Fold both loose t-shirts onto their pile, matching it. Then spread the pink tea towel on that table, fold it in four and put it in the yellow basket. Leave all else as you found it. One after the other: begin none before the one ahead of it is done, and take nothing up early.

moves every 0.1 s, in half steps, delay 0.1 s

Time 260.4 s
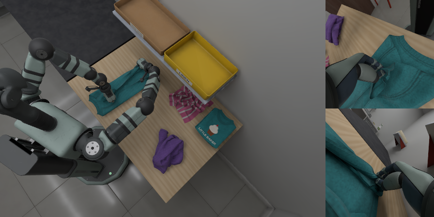C571 R478781415482594529442466574000t512541601i518546606m502545604r489540602e489718320 L429779356477593529443463573000t513461601i516451605m504454605r490457603e382671365

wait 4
Rt505520488 Lt503482491i500517493m500507497
Rt503514493i498486494m502494498r500501500 Lt502487494i500514495m500505497
R499498498t502501500i499494498m501499500r500505500 Lt502489496i501512496m500504498
Rt501490503i499502500m501503501r500507500 Lt502494498i501509497m500503499r500499500
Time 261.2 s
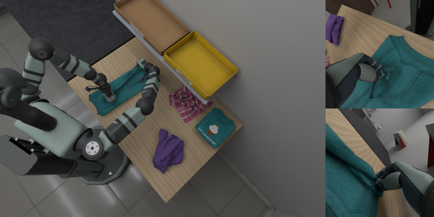C571 R478781415482594529442466574000t512540602i518547606m503546605r489543602e489718320 L429778356477593529443463573000t513461602i517451606m504453605r490457603e382671365

R499498496i500501499m501502500r500506500 L500498497t500502501i501504499m500500499r500496500
R499496496t501487503i499503499m501505500r500507500 Lt499511502i500497499m500495500r500494500
R501496494t500494501i500501500m500502500r500503500 L501498494t499509502i500501499m500498500
R501496494t500495500i500504500m500504500r500505500 L501498494t500511502i500496500m500495501r500493500
